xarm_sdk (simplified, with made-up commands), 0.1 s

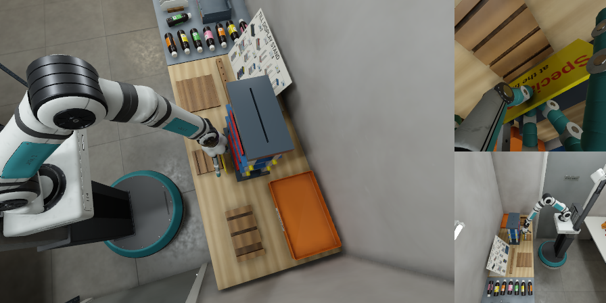R 613 66 107, 22 0 -97, 97 0 22, 1, tips 0 -8 146, 105 -34 136, 6 7 146, -6 7 146, -104 -34 137. Base. Camera 536 -227 1026, 11 29 -95, 96 -27 3
arm.set_servo_cartesian([613.5, 65.5, 107.0, 167.1, 0.1, 90.1])
arm.set_gripper_position(6)
arm.move_thumb(0.0, -7.9, 145.9)
arm.move_index(105.1, -34.1, 136.0)
arm.move_middle(5.6, 6.9, 146.1)
arm.move_ring(-5.7, 6.9, 146.0)
arm.move_little(-104.1, -33.9, 136.8)
base.move(0.0, 0.0, 0.0)

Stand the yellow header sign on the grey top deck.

arm.set_servo_cartesian([614.0, 65.8, 111.2, 167.2, 0.1, 90.1])
arm.set_gripper_position(91)
arm.move_thumb(0.0, 18.3, 125.2)
arm.move_index(100.8, -32.7, 139.6)
arm.move_middle(-8.6, -12.3, 128.5)
arm.move_ring(9.3, -13.1, 128.0)
arm.move_little(-99.1, -31.9, 140.2)
base.move(0.0, 0.1, 0.0)
